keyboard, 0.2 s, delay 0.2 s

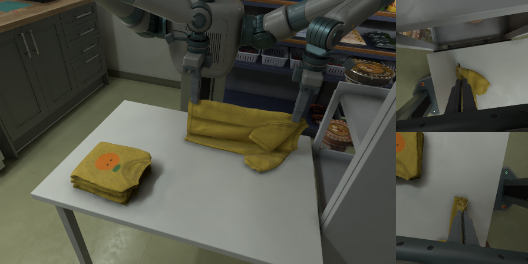R 14 449 775, 0 100 0, 28 -1 96, 4. L 332 450 691, 0 100 0, -27 0 -96, 4. Base. Camera 612, 3 60 80, 100 -5 0

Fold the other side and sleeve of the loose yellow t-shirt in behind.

R> x1 L> x1
